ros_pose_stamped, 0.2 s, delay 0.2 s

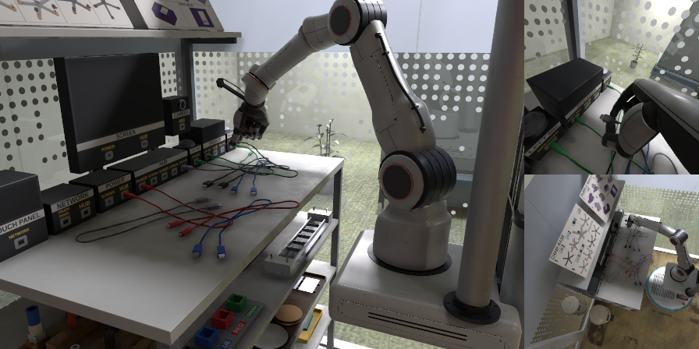R 688 -402 66, 38 8 -92, 19 -98 -1, 3, tips 25 49 154, 25 83 156, 9 64 89, -14 61 79, -31 59 72. Base. Camera 2 884 415, 39 -87 -30, -91 -41 -1
pose: {position: {x: 0.6879, y: -0.4024, z: 0.0656}, orientation: {x: -0.976, y: -0.094, z: -0.196, w: 0.024}}
gripper: {position: 0.0028}
thumb: {thumb_x: 0.0246, thumb_y: 0.0495, thumb_z: 0.1539}
index: {index_x: 0.0254, index_y: 0.0832, index_z: 0.1564}
middle: {middle_x: 0.0092, middle_y: 0.0640, middle_z: 0.0888}
ring: {ring_x: -0.0142, ring_y: 0.0607, ring_z: 0.0794}
little: {little_x: -0.0312, little_y: 0.0595, little_z: 0.0721}
base: {forward: 0.0000, left: 0.0000, turn_left: 0.000}

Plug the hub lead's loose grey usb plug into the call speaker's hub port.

pose: {position: {x: 0.7395, y: -0.4304, z: 0.0241}, orientation: {x: -0.967, y: -0.009, z: -0.255, w: 0.003}}
gripper: {position: 0.0000}
thumb: {thumb_x: 0.0265, thumb_y: 0.0623, thumb_z: 0.1486}
index: {index_x: 0.0275, index_y: 0.0703, index_z: 0.1500}
middle: {middle_x: 0.0092, middle_y: 0.0641, middle_z: 0.0888}
ring: {ring_x: -0.0146, ring_y: 0.0604, ring_z: 0.0795}
little: {little_x: -0.0303, little_y: 0.0587, little_z: 0.0724}
base: {forward: 0.0001, left: 0.0000, turn_left: 0.000}
